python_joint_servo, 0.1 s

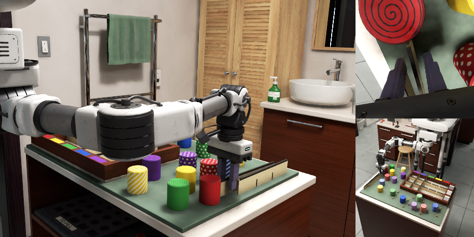R joints 86 91 -87 99 92 -92 16, 659 -310 43, 0 0 -100, 4 100 0, 26. Torso joints 621. Base. Camera -63 -834 405, 70 69 -22, 71 -71 3
arm.servo_j([1.500, 1.589, -1.524, 1.725, 1.598, -1.612, 0.271])
arm.gripper.move(0.026)
torso.move(0.621)
base.move(0.000, 0.000, 0.000)

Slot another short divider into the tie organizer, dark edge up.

arm.servo_j([1.501, 1.586, -1.526, 1.726, 1.594, -1.610, 0.271])
arm.gripper.move(0.000)
